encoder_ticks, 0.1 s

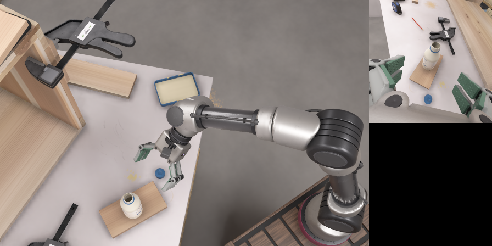R joints -37 15 100 51 54 -90, 643 345 182, -12 69 -71, 99 17 -1, 112. Camera 245 501 1439, 35 -23 -91, -55 -83 0
1628,2217,3188,2627,2662,1022,112

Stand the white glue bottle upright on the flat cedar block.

done
